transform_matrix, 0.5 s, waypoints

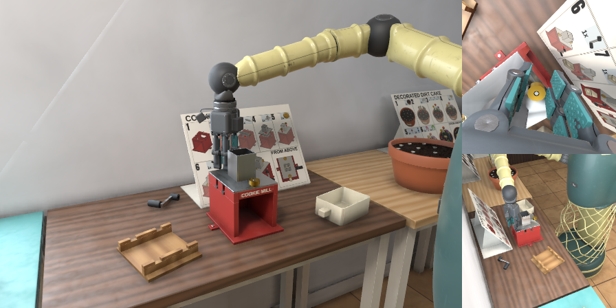R 749 11 157, -1 0 -100, 35 -94 0, 32. Base. Camera 57 620 469, 71 -64 -30, -67 -74 -1
matrix: 0.936 0.352 -0.006 0.749 0.352 -0.936 0.000 0.011 -0.005 -0.002 -1.000 0.157; gripper: 0.032
base: 0.000 0.000 0.000

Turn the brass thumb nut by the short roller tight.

matrix: 0.564 0.826 -0.007 0.744 0.826 -0.564 0.001 0.019 -0.003 -0.006 -1.000 0.156; gripper: 0.012
